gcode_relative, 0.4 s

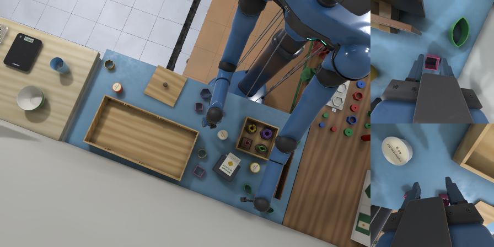R 485 6 87, 3 2 -100, 86 -51 2, 63. L 585 519 28, -13 22 -97, 86 51 0, 42. Base. Camera 724 44 1371, -11 -10 -99, -72 70 0

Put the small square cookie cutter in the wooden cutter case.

T2 G91 G1 X0.3 Y0.2 Z-0.2 A0.0 B0.0 C0.0 S20.8
